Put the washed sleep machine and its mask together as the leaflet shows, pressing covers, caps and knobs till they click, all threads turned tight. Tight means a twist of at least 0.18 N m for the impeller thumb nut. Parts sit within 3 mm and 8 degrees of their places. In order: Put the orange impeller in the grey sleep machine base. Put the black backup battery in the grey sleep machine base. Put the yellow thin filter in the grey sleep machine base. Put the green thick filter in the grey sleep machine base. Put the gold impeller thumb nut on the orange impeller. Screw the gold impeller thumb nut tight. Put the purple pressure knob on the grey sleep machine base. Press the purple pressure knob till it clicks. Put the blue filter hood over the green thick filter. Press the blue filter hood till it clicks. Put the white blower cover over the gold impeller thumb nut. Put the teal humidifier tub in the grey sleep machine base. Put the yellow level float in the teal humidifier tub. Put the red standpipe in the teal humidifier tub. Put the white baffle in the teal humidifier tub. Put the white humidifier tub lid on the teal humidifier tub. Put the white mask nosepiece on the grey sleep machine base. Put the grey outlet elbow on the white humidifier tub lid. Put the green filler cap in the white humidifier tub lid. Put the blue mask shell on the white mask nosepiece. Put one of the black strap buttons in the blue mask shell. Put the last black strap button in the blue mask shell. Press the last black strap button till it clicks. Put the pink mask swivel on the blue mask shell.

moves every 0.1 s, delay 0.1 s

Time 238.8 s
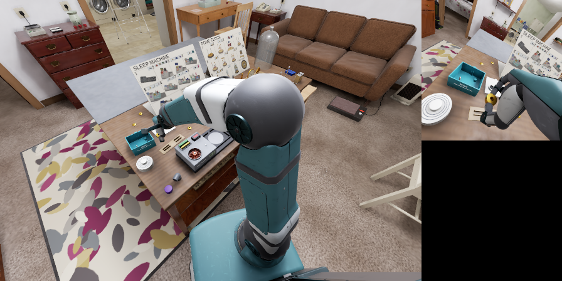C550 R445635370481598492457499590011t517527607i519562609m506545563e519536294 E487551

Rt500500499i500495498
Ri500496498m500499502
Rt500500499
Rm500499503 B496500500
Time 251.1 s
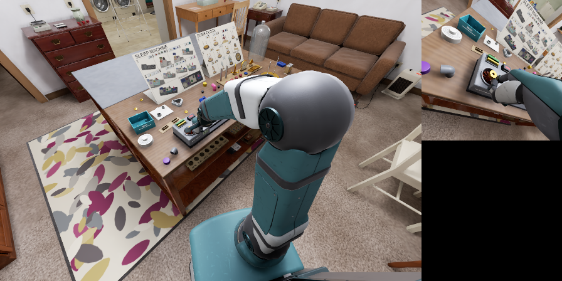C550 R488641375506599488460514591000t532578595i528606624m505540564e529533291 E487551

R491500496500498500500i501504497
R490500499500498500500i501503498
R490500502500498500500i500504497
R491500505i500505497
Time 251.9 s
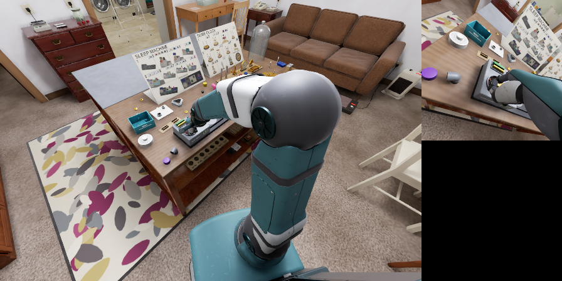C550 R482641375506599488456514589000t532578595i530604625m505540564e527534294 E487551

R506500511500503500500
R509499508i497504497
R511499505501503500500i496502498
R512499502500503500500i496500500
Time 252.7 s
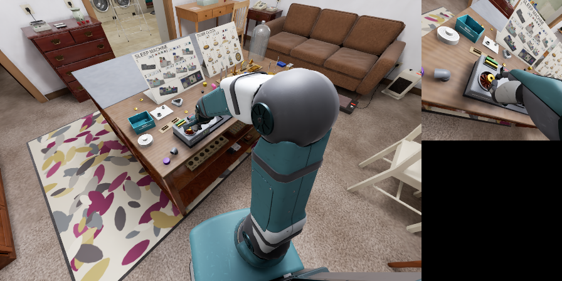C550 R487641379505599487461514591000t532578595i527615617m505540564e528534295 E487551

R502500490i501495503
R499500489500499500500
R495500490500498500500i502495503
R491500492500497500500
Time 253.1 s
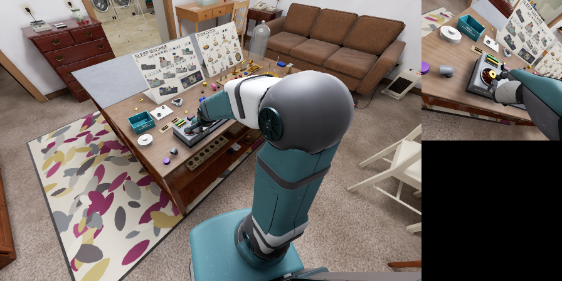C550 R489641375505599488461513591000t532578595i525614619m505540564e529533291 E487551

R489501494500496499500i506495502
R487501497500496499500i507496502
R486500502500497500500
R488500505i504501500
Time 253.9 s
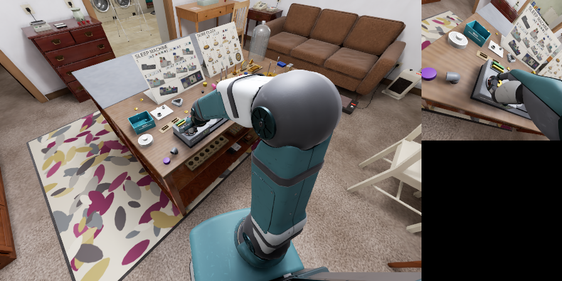C550 R482641376506599488456514589000t532578595i532605624m505540564e527534294 E487551

R505500510500502500500i499506498
R508500509500503500500i497506498
R511499506500503500500i496506498
R513499502500503500500i495503499
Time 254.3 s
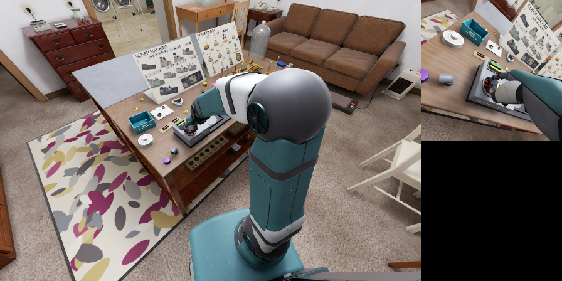C550 R483641379506599488458514590000t532578595i535610621m505540564e526535296 E487551

R513500498500503500500i495499501
R512500494i494498501
R510500491500502500500i494497501
R506500489500501500500
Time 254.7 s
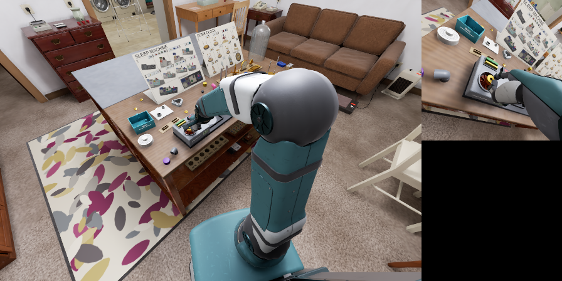C550 R487641379506599488460514591000t532578595i529617618m505540564e528534294 E487551

R503501489i499495502
R499501489500498500500i499496502
R496500491i500496502
R493500493499497500500i502496502
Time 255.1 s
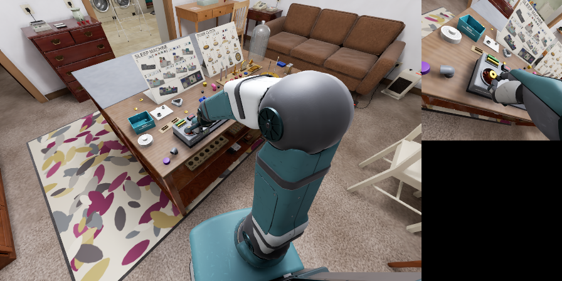C550 R488641375505599488461513591000t532578595i523613620m505540564e529533291 E487551

R490500495i504495502
R488500498500497500500i506497502
R487500501500497500500i506500500
R488500504500497500500i505501500
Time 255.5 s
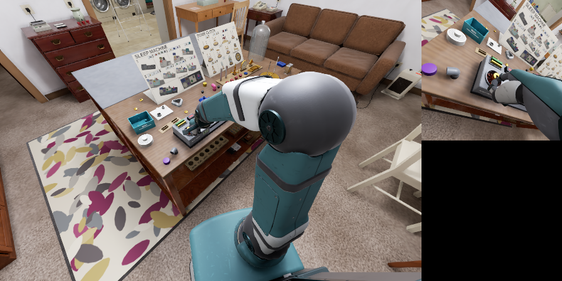C550 R486641373506599488458514590000t532578595i524605623m505540564e529533291 E487551

R490500508i506505498
R493500510i505508497
R497500511500501500500i503509497
R501499512500502500500i502508497
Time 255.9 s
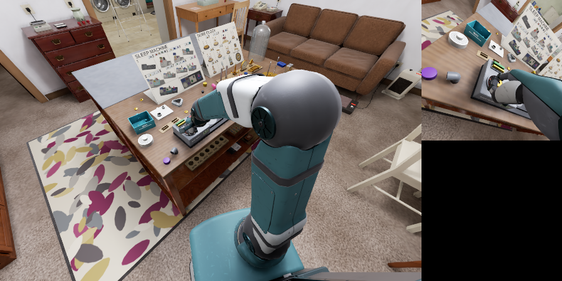C550 R482641376506599488456514589000t532578595i531604623m505540564e527534294 E487551

R505499510i501506498
R508499508500503500500i499504498
R510500505
R512500502501503500500i496501500
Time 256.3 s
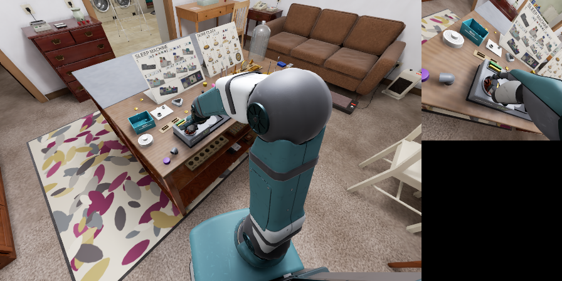C550 R483641379506599487458514590000t532578595i535612620m505540564e526535296 E487551

R513500499501503501500i495500501
R513500496500503500500i494496502
R510500495i494494503
Ri495493504
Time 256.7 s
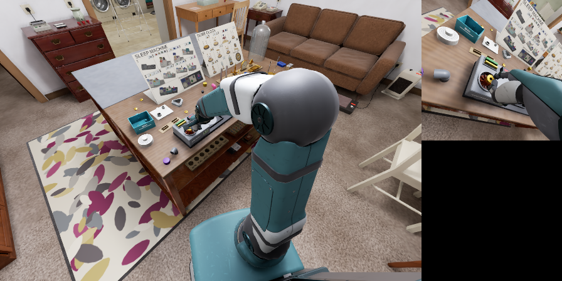C550 R487641379505599488461514591000t532578595i531618618m505540564e528534295 E487551

R502500498i497492504
hold
Ri501497501
Ri502500499
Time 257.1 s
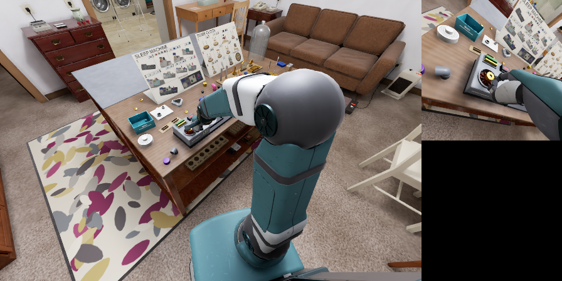C550 R488641378505599487461514591000t532578595i526609622m505540564e528534294 E487551

Ri502501499
Ri502501499
Ri502502499
hold
R499500498
R500500494i502502500
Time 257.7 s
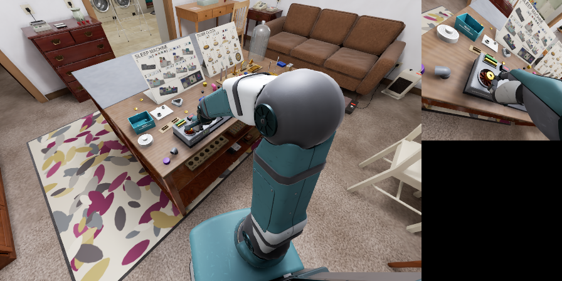C550 R489641378506599487462514591000t532578595i528609621m505540564e528534294 E487551

R500499490500499500500
R498499488500498500500
R494500489i503497501
R491500492500497500500
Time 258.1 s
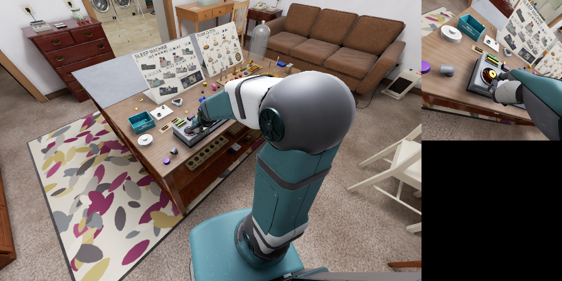C550 R489641375505599487461514591000t532578595i526612621m505540564e529533291 E487551

R488500494500496500500
R487500497500496500500i505501499
R487500501500497500500
R488500504
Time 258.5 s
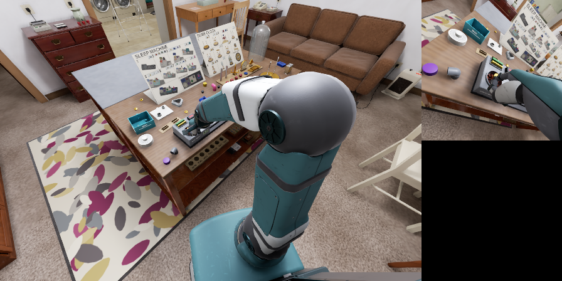C550 R485641373506599488458514589000t532578595i529605623m505540564e529533291 E487551

R490501507i502506498
R494500510i501507497
R498500511i501507497
R501500511500501500500i500507497
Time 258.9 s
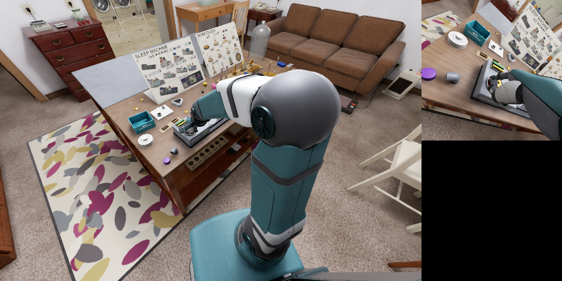C550 R482641376506599487456514589000t532578595i533607622m505540564e527534294 E487551

R504500510500502500500
R507500508500503500500i498503499
R510500505500503500500i497502499
R511500501500503500500i497501500
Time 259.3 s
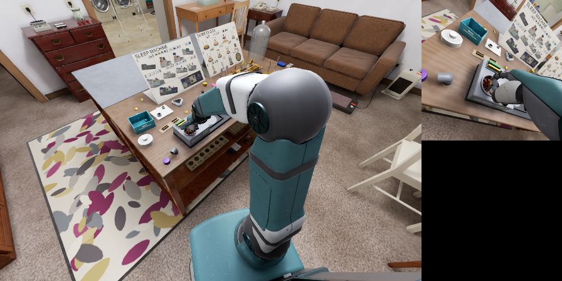C550 R484641379506599487459514590000t532578595i533615619m505540564e526535296 E487551

R511500498i496500500
R510500495500501500500i496498501
R508500493500501500500i496496502
R505500490i497494503
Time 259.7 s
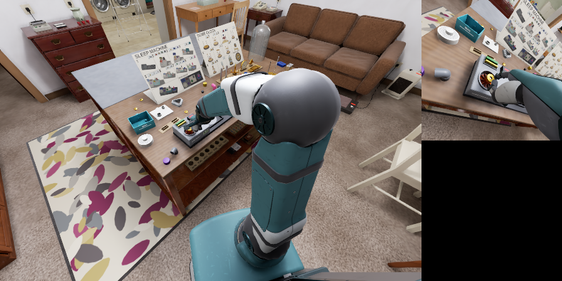C550 R488641378506599487461514591000t532578595i529618617m505540564e528534295 E487551

R503500489500499500500i499493503
R499500490i500494503
R495499491500498500500i501494503
R492500492500497500500i501494503
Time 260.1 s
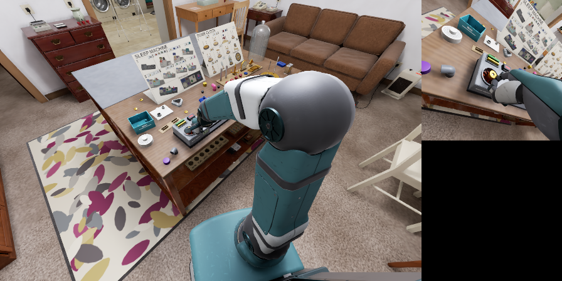C550 R489641375505599487461514591000t532578595i525613620m505540564e529533291 E487551

R490500494500497500500i502495502
R488500498500497500500i505498501
R489500502500497500500i503501499
R490500505i503502499
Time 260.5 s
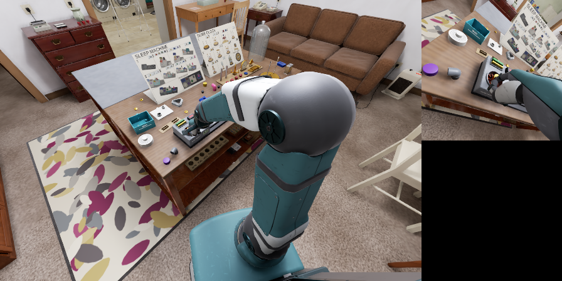C550 R485641373506599488457514589000t532578595i527605623m505540564e529533291 E487551

R491500507
R494500510i502507498
R497500512
R501499512500502500500i500508497
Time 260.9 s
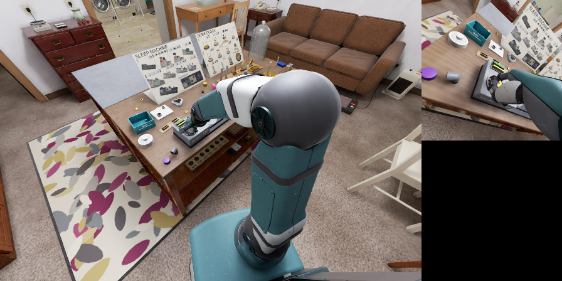C550 R482641376506599488456514589000t532578595i530603624m505540564e527534294 E487551

R505499511i499509497
R509499510500503500500i499510496
R511500507500504501500i495506498
R512500503i496502499
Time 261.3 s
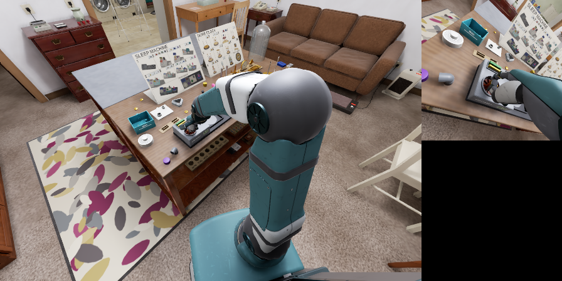C550 R483641379506599487458514590000t532578595i533615619m505540564e526535296 E487551

R512500499500502500500i496501500
R511500495500502500500
R508500492i498496502
R505500491
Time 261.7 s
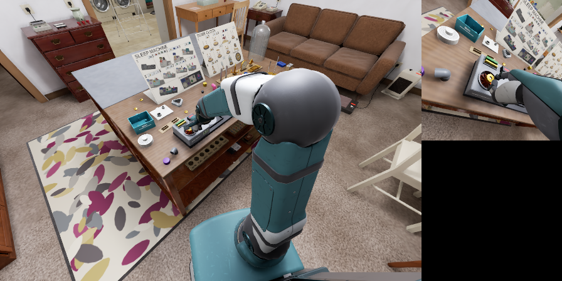C550 R488641378505599487461514591000t532578595i528618618m505540564e528534295 E487551

R503500490500499500500i500495502
R500500489
R496499489500498500500i501494502
R493500490500497500500i502494503
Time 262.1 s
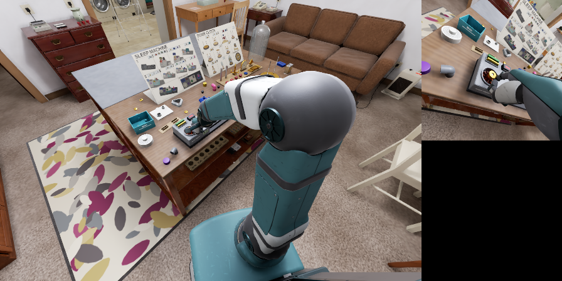C550 R489641374505599487461514591000t532578595i524615619m505540564e529533291 E487551

R489500491500496500500i505494502
R486500495500496500500i506495502
R486500500500496500500i503499500
R487500505i500501500
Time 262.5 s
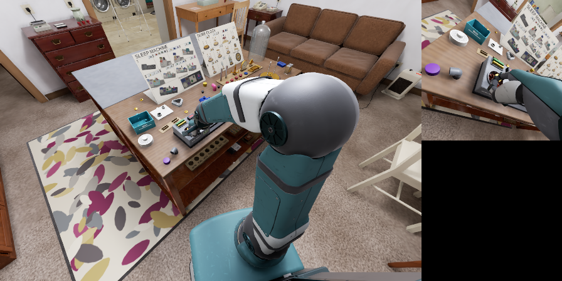C550 R485641372506599488457513589000t532578595i529607622m505540564e529533290 E487551

R489500509i500502499
R492500513
R497500514i500501500
R501500513500502500500
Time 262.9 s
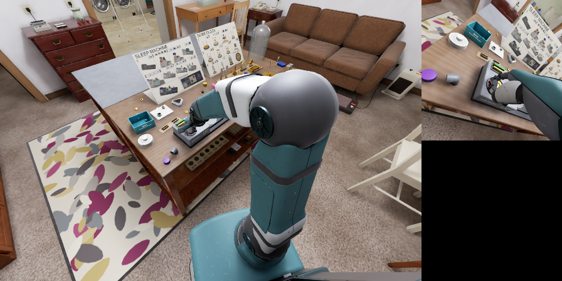C550 R481641376506599488456514589000t532578595i529609621m505540564e527534294 E487551

R505500511
R509500509500503500500
R512500506500503500500
R514499502500503500500
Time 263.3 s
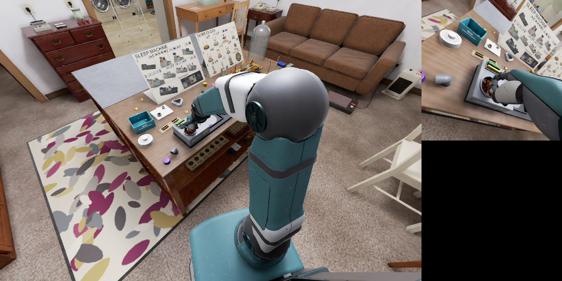C550 R483641381506599487459514590000t532578595i529611621m505540564e526535297 E487551

R514499498500503500500i499498500
R512500493i499498501
R509501492500501500500
R504500495i500498501
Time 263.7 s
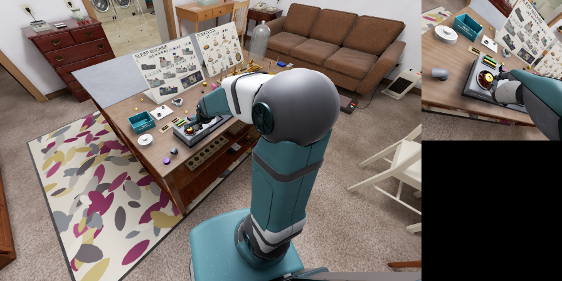C550 R488641379505599487462514591000t532578595i528610621m505540564e528534295 E487551

Ri500499500
R500500500i501500500
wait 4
Ri500501499
hold
R500500499
R500500494500499500500
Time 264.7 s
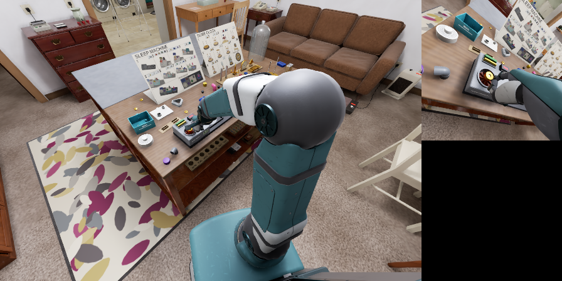C550 R489641378505599487462514592000t532578595i529610621m505540564e528534294 E487551

R499500490500498500500
R497500489500498500500i501499501
R494500489500498500500
R491500491500497500500i503497501
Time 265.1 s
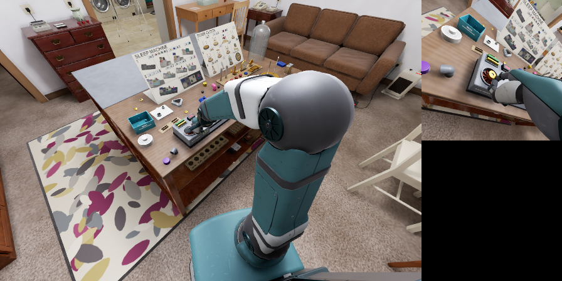C550 R489641375505599487461514591000t532578595i525612621m505540564e529533291 E487551

R489500493500497500500i503498501
R487500497500497500500i504500500
R487500501500497500500i504502499
R488500505i504502499
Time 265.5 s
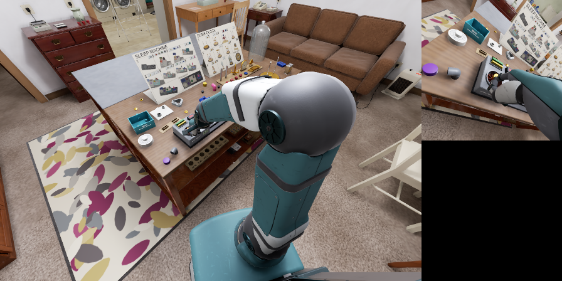C550 R485641373506599488458514590000t532578595i528605623m505540564e529533291 E487551

R491500507500499500500i502504499
R494499509i501505498
R497500511i500505498
R500500512500501500500i500505498
